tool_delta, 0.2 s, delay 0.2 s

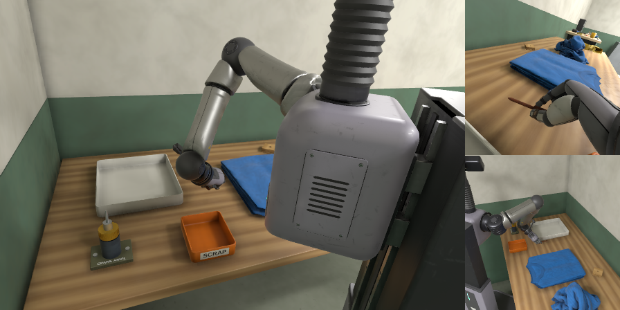R -47 470 777, -27 82 50, 88 0 48, 1, tips 13 29 105, 13 49 106, 6 37 56, -8 35 50. Base. Camera 526, 3 43 90, 100 -7 0

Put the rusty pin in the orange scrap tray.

R445467422510467479499t501509497i501492497m500500500r500501499 B500500500
